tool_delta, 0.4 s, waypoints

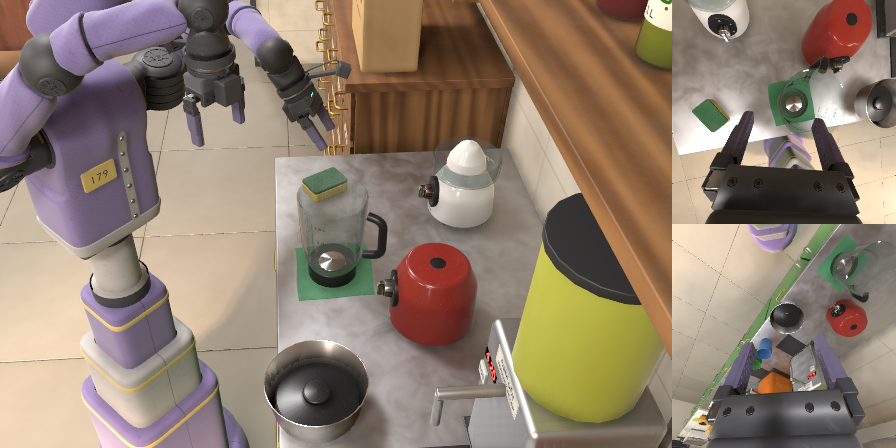R -168 561 850, 0 100 0, 65 0 76, 68. L -19 762 1127, 50 85 -16, -18 -7 -98, 67. Camera 1921, 0 66 75, 100 0 0

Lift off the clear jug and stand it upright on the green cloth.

done
